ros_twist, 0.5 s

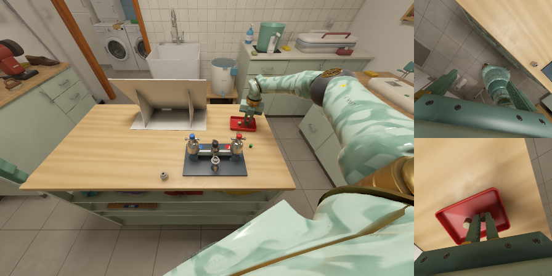R 540 -491 31, 0 0 -100, -68 -73 0, 12. L 413 303 281, 0 0 -100, 0 -100 0, 110. Base. Head -27 48. Camera 131 -36 538, 59 -30 -75, -45 -89 0

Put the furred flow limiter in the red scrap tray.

right_twist: {linear: {x: -0.001, y: 0.000, z: -0.010}, angular: {x: 0.02, y: 0.00, z: 0.00}}
right_gripper: {position: 0.026}
left_twist: {linear: {x: 0.000, y: 0.000, z: 0.000}, angular: {x: 0.00, y: 0.00, z: 0.00}}
left_gripper: {position: 0.110}
cmd_vel: {linear: {x: 0.000, y: 0.000}, angular: {z: 0.000}}
head: {pan: 0.00, tilt: 0.00}
